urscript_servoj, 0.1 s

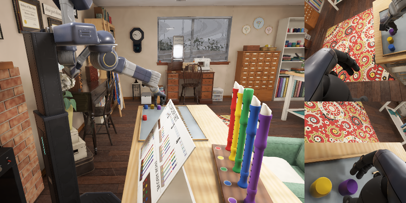R joints 3 66 -87 44 39 -51 57, 671 -21 43, 0 -1 -100, 100 0 0, 40, tips 15 19 124, 24 74 125, 6 74 125, -10 40 66, -21 39 59. L joints 61 68 -48 115 70 -101 16, 444 249 328, -1 0 -100, -94 34 0, 50, tips 15 -15 124, 23 -79 126, 7 -79 125, -10 -41 66, -21 -39 59. Torso joints 674. Base. Camera -385 -968 496, 69 67 -29, 69 -72 -1
servoj([0.0602, 1.1548, -1.5120, 0.7655, 0.6849, -0.8870, 0.9930]) # right
rq_move(148) # right
set_thumb([0.015, 0.019, 0.124]) # right
set_index([0.024, 0.074, 0.125]) # right
set_middle([0.006, 0.074, 0.125]) # right
set_ring([-0.010, 0.040, 0.066]) # right
set_little([-0.021, 0.039, 0.059]) # right
servoj([1.0596, 1.1905, -0.8437, 2.0028, 1.2150, -1.7595, 0.2840]) # left
rq_move(123) # left
set_thumb([0.015, -0.015, 0.124]) # left
set_index([0.023, -0.079, 0.126]) # left
set_middle([0.007, -0.079, 0.125]) # left
set_ring([-0.010, -0.041, 0.066]) # left
set_little([-0.021, -0.039, 0.059]) # left
set_torso([0.674])
set_base([0.000, 0.000, 0.0000])

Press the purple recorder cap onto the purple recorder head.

servoj([0.0504, 1.1365, -1.5127, 0.7420, 0.6714, -0.8630, 0.9993]) # right
rq_move(167) # right
set_thumb([0.015, 0.021, 0.124]) # right
set_index([0.024, 0.069, 0.125]) # right
set_middle([0.006, 0.069, 0.125]) # right
rq_move(124) # left
set_index([0.023, -0.080, 0.126]) # left
set_ring([-0.010, -0.040, 0.065]) # left
